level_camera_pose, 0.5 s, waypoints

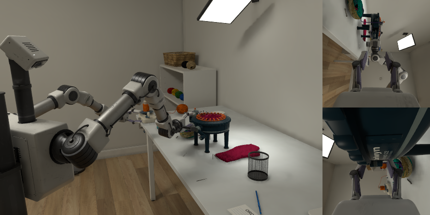R 141 444 1516, 61 1 79, 0 100 0, 58. L -149 439 1601, 92 0 -40, 0 -100 0, 49. Camera 582, -1 24 97, 100 4 0
R535611629561501579500600500058 L463610650592500460500400500049

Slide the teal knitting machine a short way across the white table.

R535611629561501579500600500022
